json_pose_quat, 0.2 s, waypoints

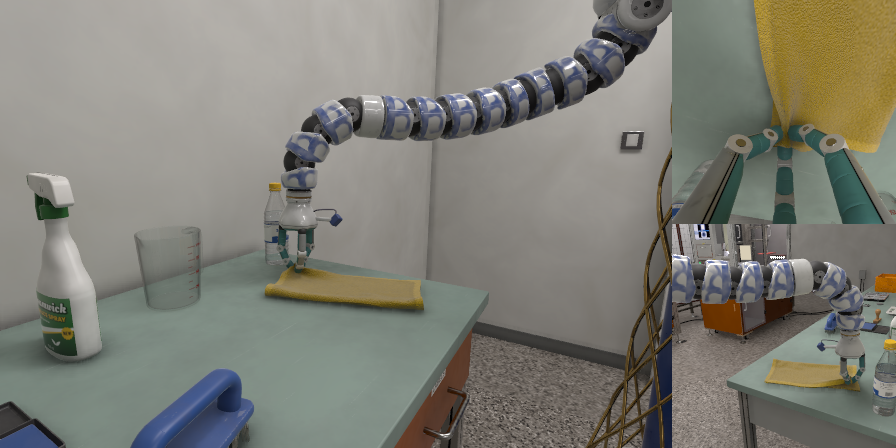R 908 -256 884, 4 0 -100, 81 59 3, 5, tips 0 -8 148, 10 8 148, -9 6 148. Camera 1005 624 1156, -21 -96 -19, -98 21 0
{"arm": {"position": [0.908, -0.256, 0.884], "rotation": [0.016, 0.452, 0.892, 0.009], "gripper": 0.005, "thumb": [0.000, -0.008, 0.148], "index": [0.010, 0.008, 0.148], "middle": [-0.009, 0.006, 0.148]}}

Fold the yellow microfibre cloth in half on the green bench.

{"arm": {"position": [0.912, -0.257, 0.889], "rotation": [0.070, 0.409, 0.908, -0.061], "thumb": [0.000, 0.010, 0.139], "index": [-0.009, -0.006, 0.135], "middle": [0.010, -0.006, 0.135]}}
